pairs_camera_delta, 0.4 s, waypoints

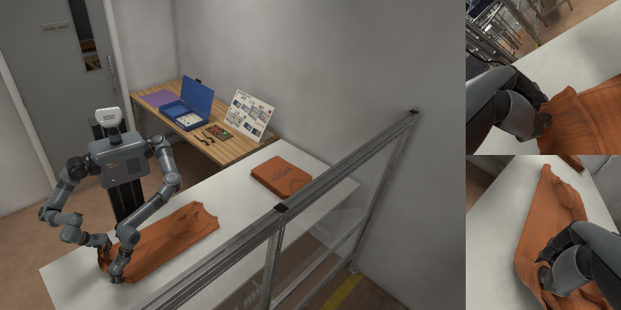R -655 473 1551, -2 78 62, 89 -26 36, 0, tips 16 44 121, 24 57 124, 6 56 124, -13 52 121. L -531 568 1434, -2 79 61, 51 -52 69, 0, tips 18 -43 121, 25 -60 125, 6 -59 124, -13 -55 121. Base. Camera 2195, 2 -80 -60

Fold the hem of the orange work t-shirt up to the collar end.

R: position x=+2 y=-3 z=-1 rotation rx=-0.5 ry=-0.5 rz=+0.6 thumb thumb_x=+5 thumb_y=+25 thumb_z=-13 index index_x=-1 index_y=-17 index_z=-7 middle middle_x=+0 middle_y=-8 middle_z=-4 ring ring_x=+0 ring_y=+1 ring_z=+0 | L: position x=+2 y=-4 z=-1 rotation rx=-0.3 ry=-0.1 rz=+0.1 grip=-1 thumb thumb_x=+3 thumb_y=-24 thumb_z=-12 index index_x=-2 index_y=+20 index_z=-8 middle middle_x=+0 middle_y=+10 middle_z=-5 ring ring_x=+0 ring_y=+1 ring_z=-1 | base forward=+0 left=+0 turn_left=+0.0
